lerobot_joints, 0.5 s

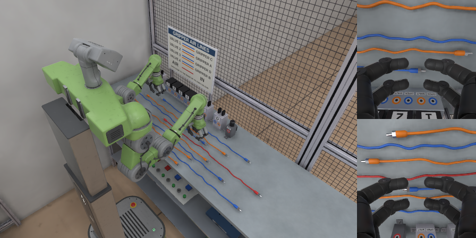R joints -7 -17 90 43 112 157 28, 491 -146 100, 0 -1 -100, 0 100 -1, 21, tips 18 -19 130, 18 19 131, -18 19 131, -18 -19 131. L joints 14 16 64 33 59 -147 -45, 579 328 94, 0 0 -100, -1 100 0, 21, tips 18 18 130, 18 -19 131, -18 -19 131, -18 19 131. Torso joints 716. Base. Camera -300 -864 1217, 49 54 -68, 75 -67 1
{"right_j1.pos": -6.7, "right_j2.pos": -16.8, "right_j3.pos": 90.2, "right_j4.pos": 42.9, "right_j5.pos": 111.6, "right_j6.pos": 157.4, "right_j7.pos": 28.2, "right_grip.pos": 17, "right_thumb_x.pos": 18.4, "right_thumb_y.pos": -18.6, "right_thumb_z.pos": 130.2, "right_index_x.pos": 18.4, "right_index_y.pos": 18.8, "right_index_z.pos": 130.7, "right_middle_x.pos": -18.4, "right_middle_y.pos": 18.8, "right_middle_z.pos": 130.7, "right_ring_x.pos": -18.4, "right_ring_y.pos": -19.0, "right_ring_z.pos": 130.5, "left_j1.pos": 14.2, "left_j2.pos": 15.6, "left_j3.pos": 63.7, "left_j4.pos": 33.1, "left_j5.pos": 59.4, "left_j6.pos": -146.9, "left_j7.pos": -44.6, "left_grip.pos": 17, "left_thumb_x.pos": 18.4, "left_thumb_y.pos": 18.3, "left_thumb_z.pos": 130.1, "left_index_x.pos": 18.4, "left_index_y.pos": -18.8, "left_index_z.pos": 130.6, "left_middle_x.pos": -18.4, "left_middle_y.pos": -18.9, "left_middle_z.pos": 130.6, "left_ring_x.pos": -18.4, "left_ring_y.pos": 18.9, "left_ring_z.pos": 130.7, "t1.pos": 716.5, "forward.pos": 0.0, "left.pos": 0.0, "turn_left.pos": 0.0}

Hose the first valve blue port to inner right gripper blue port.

{"right_j1.pos": -6.7, "right_j2.pos": -16.7, "right_j3.pos": 90.2, "right_j4.pos": 42.9, "right_j5.pos": 111.6, "right_j6.pos": 157.4, "right_j7.pos": 28.2, "right_grip.pos": 17, "right_thumb_x.pos": 18.4, "right_thumb_y.pos": -18.3, "right_thumb_z.pos": 129.5, "right_index_x.pos": 18.4, "right_index_y.pos": 19.3, "right_index_z.pos": 130.8, "right_middle_x.pos": -18.4, "right_middle_y.pos": 19.3, "right_middle_z.pos": 130.8, "right_ring_x.pos": -18.4, "right_ring_y.pos": -19.2, "right_ring_z.pos": 130.6, "left_j1.pos": 14.2, "left_j2.pos": 15.7, "left_j3.pos": 63.6, "left_j4.pos": 33.1, "left_j5.pos": 59.4, "left_j6.pos": -146.9, "left_j7.pos": -44.6, "left_grip.pos": 17, "left_thumb_x.pos": 18.4, "left_thumb_y.pos": 18.4, "left_thumb_z.pos": 130.2, "left_index_x.pos": 18.4, "left_index_y.pos": -19.1, "left_index_z.pos": 130.8, "left_middle_x.pos": -18.4, "left_middle_y.pos": -19.1, "left_middle_z.pos": 130.8, "left_ring_x.pos": -18.4, "left_ring_y.pos": 19.1, "left_ring_z.pos": 130.8, "t1.pos": 716.5, "forward.pos": 0.2, "left.pos": -0.4, "turn_left.pos": 0.0}
